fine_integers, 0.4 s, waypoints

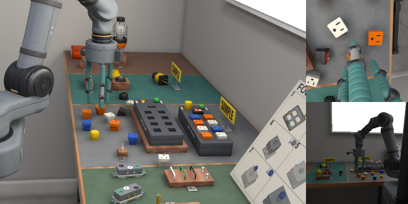R 389 307 869, 0 0 -100, -82 -57 0, 50. Base. Camera 229 -1182 1425, 21 91 -34, 98 -20 7
38861,30661,86940,27777,-14586,2,4969,0,0,0

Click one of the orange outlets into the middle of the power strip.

39190,30807,85178,27824,-14606,-114,4973,2,-19,0
